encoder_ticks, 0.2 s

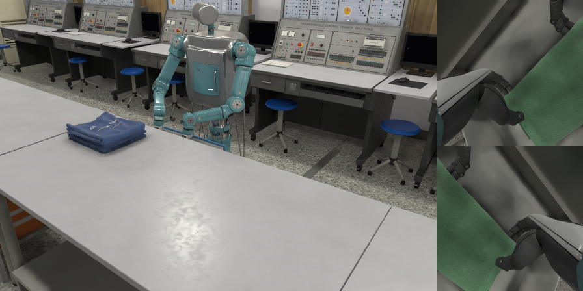R joints 32 20 -54 79 23 -72 42, 416 -131 627, -44 -3 -90, 90 6 -44, 53, tips 15 13 124, 21 81 125, 4 81 125. L joints 28 6 -42 73 11 -75 33, 420 75 628, -43 5 -90, -89 9 44, 52, tips 15 -13 124, 21 -80 125, 4 -81 125. Torso joints 285. Base. Camera 1912 1364 1598, -74 -53 -42, -58 81 0
2408,2274,1438,2948,2311,1233,2523,53,15,13,124,21,81,125,4,81,125,2361,2114,1567,2878,2172,1198,2424,52,15,-13,124,21,-80,125,4,-81,125,285,0,0,2048

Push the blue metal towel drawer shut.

2418,2269,1441,2938,2316,1231,2516,52,15,13,124,21,80,125,5,81,125,2372,2110,1570,2868,2176,1195,2419,52,15,-13,124,21,-80,125,5,-81,125,285,0,0,2048
